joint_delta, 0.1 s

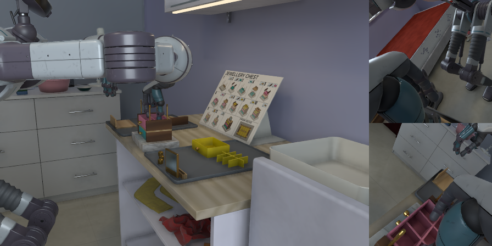R joints 129 32 -95 105 125 -62 -58, 602 77 117, -2 4 -100, -53 85 5, 31, tips 21 23 153, 22 93 154, 8 56 79. L joints 129 95 -87 124 134 -90 -82, 423 394 167, -2 -6 -100, 40 91 -6, 20, tips 21 -37 153, 33 -78 155, 9 -78 154. Torso joints 290. Base. Camera 529 -1208 388, 15 96 -23, 99 -15 0

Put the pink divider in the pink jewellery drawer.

R526501508500521486512507t500495500i500505500m500500507 L472448481488473434370499t500500499i500500500m500500500 B500500500
